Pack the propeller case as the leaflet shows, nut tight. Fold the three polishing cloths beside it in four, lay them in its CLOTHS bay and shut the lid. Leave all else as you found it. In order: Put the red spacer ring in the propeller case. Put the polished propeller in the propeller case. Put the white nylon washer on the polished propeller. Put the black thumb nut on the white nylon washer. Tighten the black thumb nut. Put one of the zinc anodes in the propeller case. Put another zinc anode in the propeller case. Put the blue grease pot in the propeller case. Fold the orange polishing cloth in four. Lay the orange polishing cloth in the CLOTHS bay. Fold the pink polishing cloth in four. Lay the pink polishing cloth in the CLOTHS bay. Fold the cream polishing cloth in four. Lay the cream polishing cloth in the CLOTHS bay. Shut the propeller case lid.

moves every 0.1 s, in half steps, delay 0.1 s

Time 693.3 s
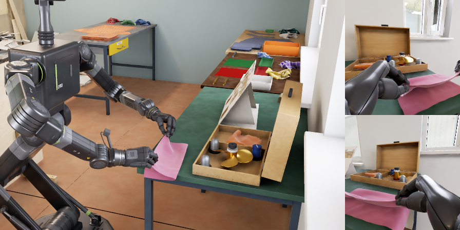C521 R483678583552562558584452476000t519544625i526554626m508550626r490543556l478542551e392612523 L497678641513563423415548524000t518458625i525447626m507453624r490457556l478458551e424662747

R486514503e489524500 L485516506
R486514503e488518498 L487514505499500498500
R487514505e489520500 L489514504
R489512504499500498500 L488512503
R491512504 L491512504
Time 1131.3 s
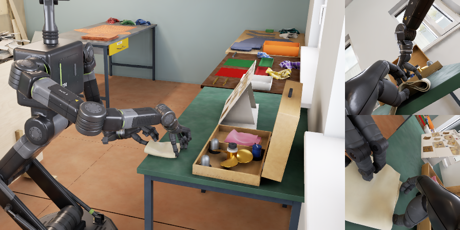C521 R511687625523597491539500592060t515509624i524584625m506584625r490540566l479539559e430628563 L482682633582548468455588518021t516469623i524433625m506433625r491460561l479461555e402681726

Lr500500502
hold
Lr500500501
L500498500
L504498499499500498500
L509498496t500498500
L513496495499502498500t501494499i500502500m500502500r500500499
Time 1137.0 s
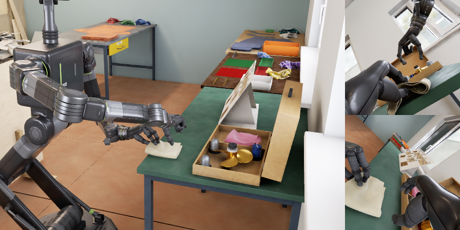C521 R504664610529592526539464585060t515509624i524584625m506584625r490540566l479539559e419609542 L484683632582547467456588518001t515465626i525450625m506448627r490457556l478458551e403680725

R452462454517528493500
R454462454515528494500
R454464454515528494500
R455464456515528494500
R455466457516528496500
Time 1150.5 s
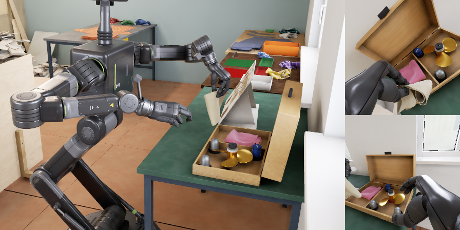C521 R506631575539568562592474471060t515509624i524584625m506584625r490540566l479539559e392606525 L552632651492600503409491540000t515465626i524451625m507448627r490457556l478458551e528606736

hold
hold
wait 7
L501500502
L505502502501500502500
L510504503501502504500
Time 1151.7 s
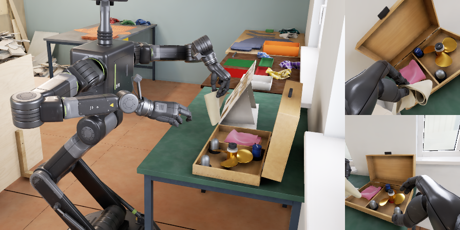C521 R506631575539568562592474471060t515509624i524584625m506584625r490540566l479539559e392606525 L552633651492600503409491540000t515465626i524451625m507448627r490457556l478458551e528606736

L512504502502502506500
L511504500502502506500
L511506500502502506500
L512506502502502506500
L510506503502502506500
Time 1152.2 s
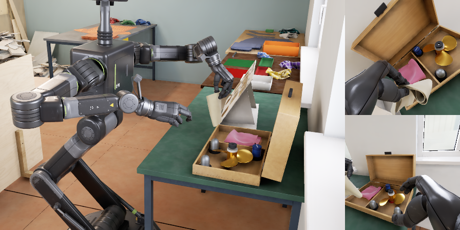C521 R506631575539568562592474471060t515509624i524584625m506584625r490540566l479539559e392606525 L555634651487599505410486541000t515465626i524451625m507448627r490457556l478458551e529606734

L510504503
L512504502501502504500
L512504502502502506500
L512506502502502506500
L511506500504502505500
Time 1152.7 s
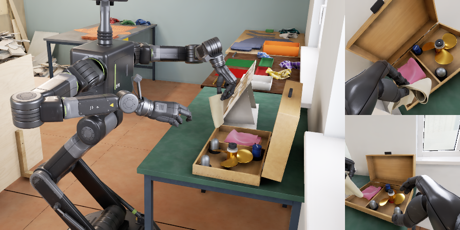C521 R506631575539568562592474471060t515509624i524584625m506584625r490540566l479539559e392606525 L557636651483598508411481543000t515465626i524451625m507448627r490457556l478458551e529606733

L511504500
L511504500501500504500
L510504503502502506500
L510506503502502506500
L512504502502502506500
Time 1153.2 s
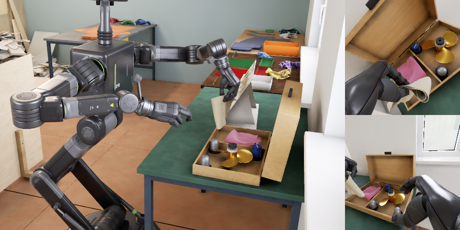C521 R507631575539568562592474471060t515509624i524584625m506584625r490540566l479539559e392606525 L560637651480597510413477543000t515465626i524451625m507448627r490457556l478458551e530607731

L512506502502502506500
L512506502502502506500
L509506501501502504500
L509506501502502506500
L509506501504504505500
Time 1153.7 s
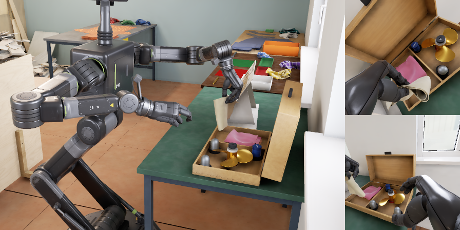C521 R507631575539568562592474471060t515509624i524584625m506584625r490540566l479539559e392606525 L562639651475596513415472544000t515465626i524451625m507448627r490457556l478458551e530607729

L509508501504504505500
L506508500504504505500
L504510500503504507500
L503510501503506507500
L502510499505506507500
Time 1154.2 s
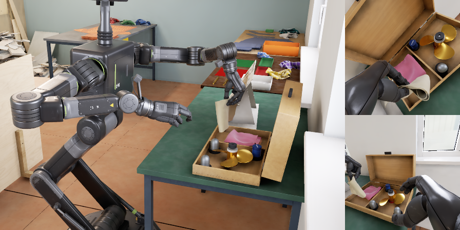C521 R507631575539568562592474471060t515509624i524584625m506584625r490540566l479539559e392606525 L564642651470594517418466546000t515465626i524451625m507448627r490457556l478458551e531607726

L501510497505506507500
L501510497504508505500
L500512500504508505500
L500512500505506507500
L500510500503506507500
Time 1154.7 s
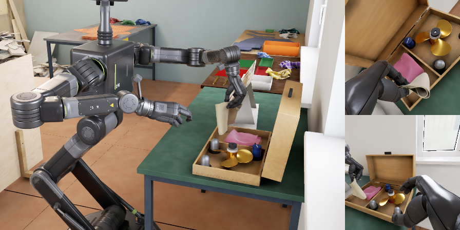C521 R507631575539568562592474471060t515509624i524584625m506584625r490540566l479539559e392606525 L564645650466591523423459550000t515465626i524451625m507448627r490457556l478458551e531608722

L500510500503506507500
L500510500505506507500
L499512498505506507500
L501510497504506505500
L500510500502506506500
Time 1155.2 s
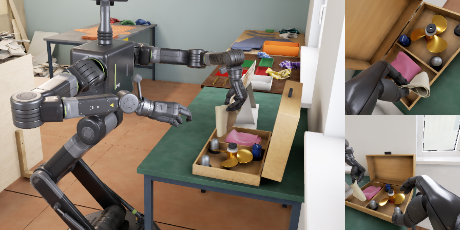C521 R507631575539568562592474471060t515509624i524584625m506584625r490540566l479539559e392606525 L564648650462588528428453552000t515465626i524451625m507448627r490457556l478458551e532609718

L500506500501506504500
hold
L499500503
hold
hold
hold
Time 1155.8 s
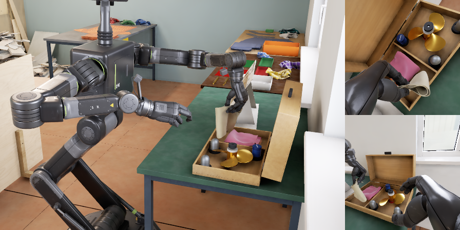C521 R507631575539568562592474471060t515509624i524584625m506584625r490540566l479539559e392606525 L565649649461587530431451553000t515465626i524451625m507448627r490457556l478458551e532609717

hold
L500498504
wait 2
L499498503501500502500
hold
L501498502500500500500
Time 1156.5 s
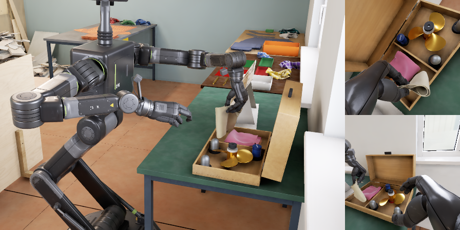C521 R507631575539568562592474471060t515509624i524584625m506584625r490540566l479539559e392606525 L565649650461587530432450553000t515465626i524451625m507448627r490457556l478458551e532609717

hold
L499498503
hold
hold
hold
hold
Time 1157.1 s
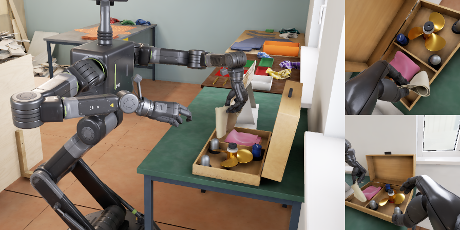C521 R507631575539568562592474471060t515509624i524584625m506584625r490540566l479539559e392606525 L565649649461587531432450553000t515465626i524451625m507448627r490457556l478458551e532609717

hold
hold
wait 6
L497498503497500497500
L495496504494500491500
L492496507490498487500
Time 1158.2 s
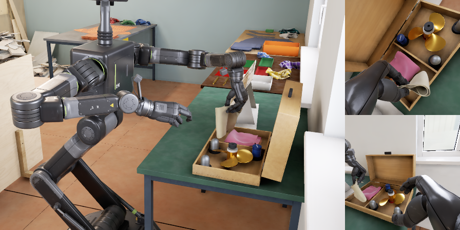C521 R507631574539568562592474471060t515509624i524584625m506584625r490540566l479539559e392606525 L564649649462588530431452554000t515465626i524451625m507448627r490457556l478458551e532609717

L490496508487498484500
L490496508487498484500e492502544
L492494507487500484500
L492494507487500484500
L490496508486498482500
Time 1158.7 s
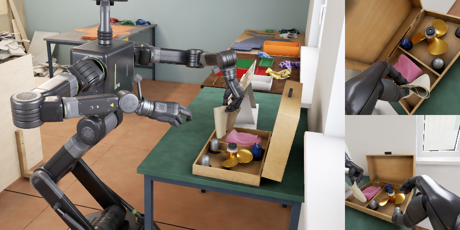C521 R507631575539568562592474471060t515509624i524584625m506584625r490540566l479539559e392606525 L563649650473594521425466557000t515465626i524451625m507448627r490457556l478458551e530610726

L490498506486498482500
L490498506487498484500
L490496508487498484500
L490496508487498484500
L490496508486500482500
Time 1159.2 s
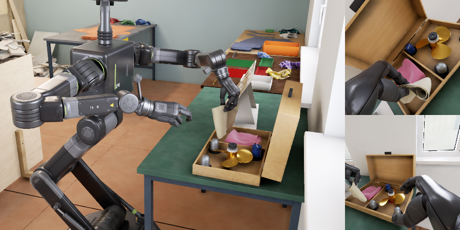C521 R507631575539568562592474471060t515509624i524584625m506584625r490540566l479539559e392606525 L561649651489599509420486558000t515465626i524451625m507448627r490457556l478458551e527613735

L492498507487500484500
L492500507487500484500
L493498505488498485500
L493498505491498488500
L495496504494500491500
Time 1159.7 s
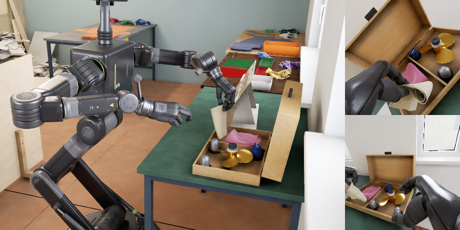C521 R506631575539568562592474471060t515509624i524584625m506584625r490540566l479539559e392606525 L560648652503600498419504558000t515465626i524451625m507448627r490457556l478458551e524616743

L497498503
hold
hold
hold
hold
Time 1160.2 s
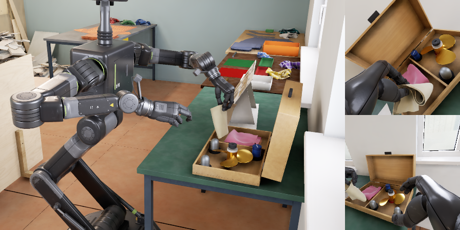C521 R506631575539568562592474471060t515509624i524584625m506584625r490540566l479539559e392606525 L560648652506600496419507558000t515465626i524451625m507448627r490457556l478458551e523617745

L502500499
hold
hold
hold
hold
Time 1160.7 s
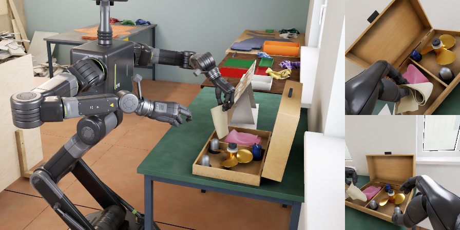C521 R506631575539568562592474471060t515509624i524584625m506584625r490540566l479539559e392606525 L560648652506600496419507558000t515465626i524451625m507448627r490457556l478458551e523617745

hold
hold
hold
hold
hold
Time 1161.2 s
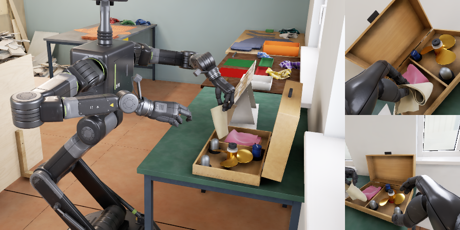C521 R506631575539568562592474471060t515509624i524584625m506584625r490540566l479539559e392606525 L560648652506600496419507558000t515465626i524451625m507448627r490457556l478458551e523617745

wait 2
L503504501500498500500
L505508502
L509514501499498503500
L513514501500498504500
L517512500501498504500
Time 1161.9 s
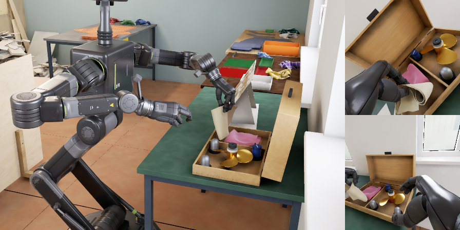C521 R506631575539568562592474471060t515509624i524584625m506584625r490540566l479539559e392606525 L561650652505600496419506558000t515465626i524451625m507448627r490457556l478458551e523618744

L520508496503498503500
L524506495
L524504495501498504500
L525504497501498504500
L524504495501498504500
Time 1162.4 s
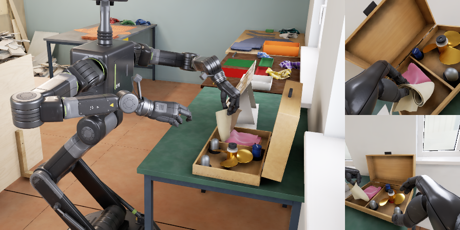C521 R506631575539568562592474471060t515509624i524584625m506584625r490540566l479539559e392606525 L566653651502600498417503556000t515465626i524451625m507448627r490457556l478458551e524618741

L522506496503498503500
L522506496503496503500
L522508496504496505500
L521510494502496506500
L521512494502496506500e509494479
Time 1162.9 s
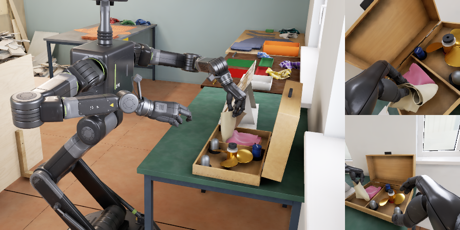C521 R507631575539568562592474471060t515509624i524584625m506584625r490540566l479539559e392606525 L572655649498600501416498554000t515465626i524451625m507448627r490457556l478458551e526618736

L521512494502496506500
L522510496504496505500
L519510495504496505500
L517512495504494505500
L517514495502494506500
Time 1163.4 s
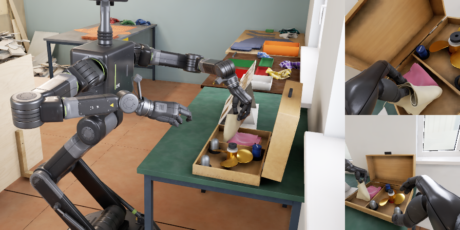C521 R507631575539568562592474471060t515509624i524584625m506584625r490540566l479539559e392606525 L577658647493600504414492551000t515465626i524451625m507448627r490457556l478458551e528618731

L517516495503494507500
L517516495503494507500
L516514496504494505500
L514512497503496503500
L510510498503496503500
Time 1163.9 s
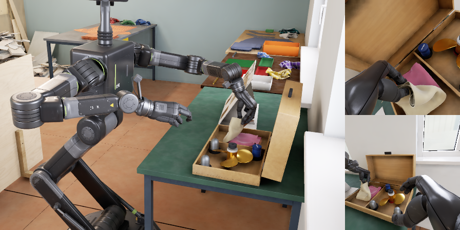C521 R507631575539568562592474471060t515509624i524584625m506584625r490540566l479539559e392606525 L581662646487599506413485546000t515465626i524451625m507448627r490457556l478458551e530618724

L508506499
L504502500501498502500
hold
hold
hold
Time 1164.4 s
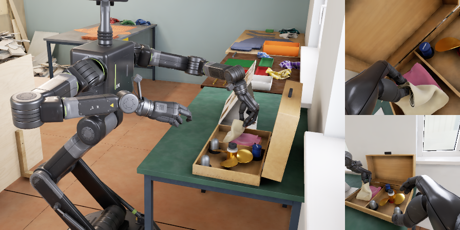C521 R507631575539568562592474471060t515509624i524584625m506584625r490540566l479539559e392606525 L583664645485599508412483544000t515465626i524451625m507448627r490457556l478458551e530618721

hold
hold
L499496503
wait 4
L501500504501498504500
L505502502503498507500
L508504499504498511500
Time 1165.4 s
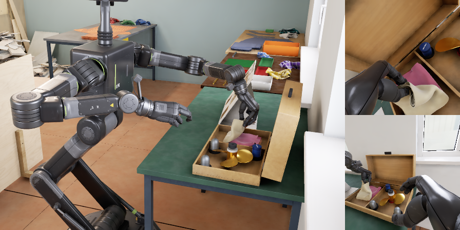C521 R507631575539568562592474471060t515509624i524584625m506584625r490540566l479539559e392606525 L583664645484598508412482544000t515465626i524451625m507448627r490457556l478458551e530618721

L509504496505496513500
L510504498508494514500
L510504498508496514500
L510506498508496514500
L509508501506494515500
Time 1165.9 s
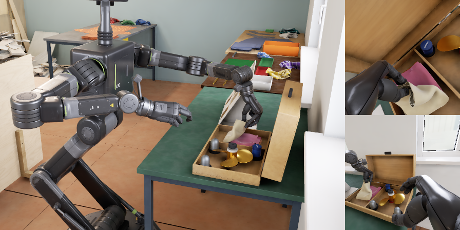C521 R507631575539568562592474471060t515509624i524584625m506584625r490540566l479539559e392606525 L585665645472595512413470539000t515465626i524451625m507448627r490457556l478458551e531617713

L509508501506494515500
L509508501505494513500
L506506500505496513500
L504506500505496513500
L503504501506496509500
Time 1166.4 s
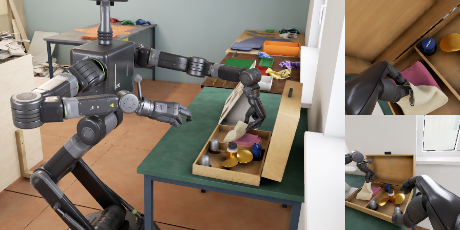C521 R507631575539568562592474471060t515509624i524584625m506584625r490540566l479539559e392606525 L587667644460590516416457534000t515465626i524451625m507448627r490457556l478458551e531615702

L501504502504498505500
hold
hold
hold
hold
hold
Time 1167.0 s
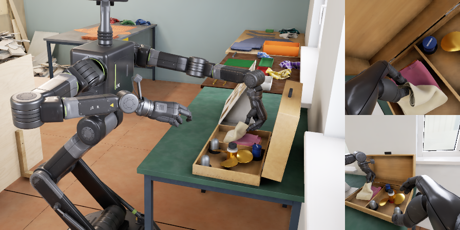C521 R507631575539568562592474471060t515509624i524584625m506584625r490540566l479539559e392606525 L587668644455588517418452531000t515465626i524451625m507448627r490457556l478458551e531614697

L501498502
L501500502
L502504499497500499500
L502506499
L503508501499500496500
L503508501499500496500
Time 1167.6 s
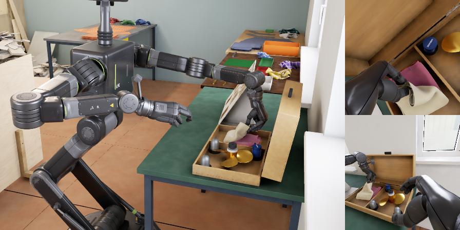C521 R507631575539568562592474471060t515509624i524584625m506584625r490540566l479539559e392606525 L588670644456588516418453532000t515465626i524451625m507448627r490457556l478458551e531615696

L503510501498500494500
L502508499
L503508501499500496500
L503508501499500496500
L503506501
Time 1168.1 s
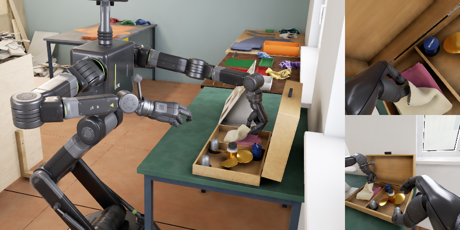C521 R507631575539568562592474471060t515509624i524584625m506584625r490540566l479539559e392606525 L589672643459590516416456532000t515465626i524451625m507448627r490457556l478458551e531616697

L500502500499500498500
hold
L499498503
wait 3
Lt502481494i498506498m499508496
Lt501491497i500495501m500499498r500502503l500501501
Lt500503499i500487501m500490499r500501505l500501504
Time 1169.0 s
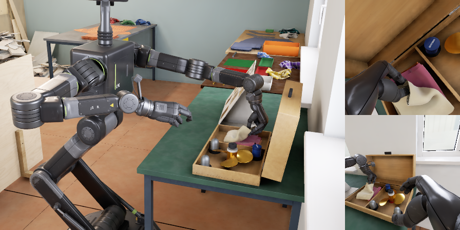C521 R507631575539568562592474471060t515509624i524584625m506584625r490540566l479539559e392606525 L589673643460590515416457532000t515465626i524451625m507448627r490457556l478458551e531617697

Lt500507499i500485501m500487499r500502506l501502505
Lt500509499i499486499m499488499l500501504
Li499492499m500494500r500500502
Lt500502500i500497499r500500502l500500502
Lr500500502
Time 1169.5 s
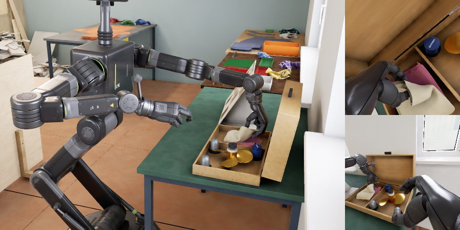C521 R507631575539568562592474471060t515509624i524584625m506584625r490540566l479539559e392606525 L589673643460590515416457532022t515472624i524434626m506434625r490459562l478460556e531617697

Li500501500r500500502
Lr500500502l500500501
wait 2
Lr500501501
L499496498499500496500l501501501
L498494494498500494500
L497494493497500493500
